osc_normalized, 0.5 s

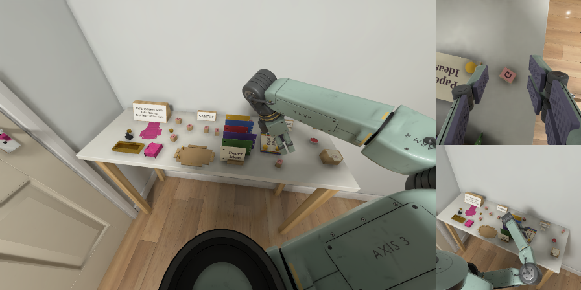R 629 -210 131, 4 -54 -84, -100 -7 0, 48. Base. Camera 237 6 504, 70 5 -71, 7 -100 0

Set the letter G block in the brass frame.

[0.066, 0.033, -0.132, 0.041, -0.013, -0.571, 0.20, 0.000, 0.000, 0.000]
